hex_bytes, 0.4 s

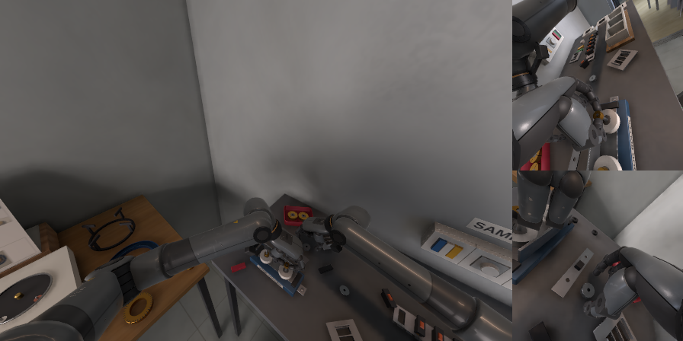R 199 584 403, 1 100 1, -72 0 70, 33, tips 16 13 123, 27 80 125, 6 43 75, -13 40 67. L 100 551 297, 0 100 0, -97 0 24, 4, tips 17 -31 108, 25 -58 109, 6 -44 65, -13 -42 58. Base. Camera 621, 0 54 84, 100 0 0

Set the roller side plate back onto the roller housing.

800800800800800800A748008008008008008008008008008008008008087FC87A800800800FFF800800800800800800800800800800800800800800800
